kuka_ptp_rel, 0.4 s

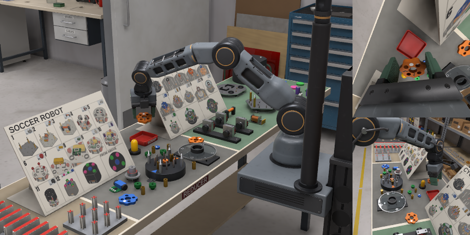R joints -14 43 70 -17 61 70, 643 90 129, 18 -22 -96, -75 -66 1, 61. Torso joints 490. Base. Camera -544 1677 899, 51 -78 -37, -84 -54 -2

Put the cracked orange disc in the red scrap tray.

PTP_REL {A1 1.63, A2 5.87, A3 -1.33, A4 -2.17, A5 -6.61, A6 -3.51}
GRIP(54.6)
